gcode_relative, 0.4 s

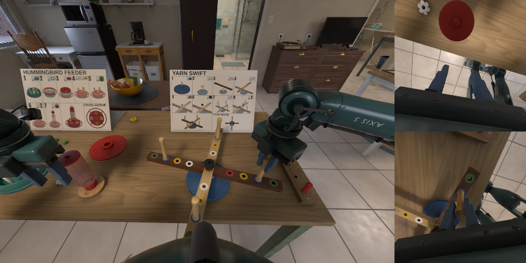R 386 -179 1008, 1 0 -100, -86 -51 -1, 17. L 296 351 1042, 0 0 -100, 10 -100 0, 48. Base. Camera 114 3 1353, 77 3 -64, 4 -100 0

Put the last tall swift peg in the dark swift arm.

T1 G91 G1 X0.0 Y0.0 Z0.0 A0.0 B0.0 C0.0 S36.2
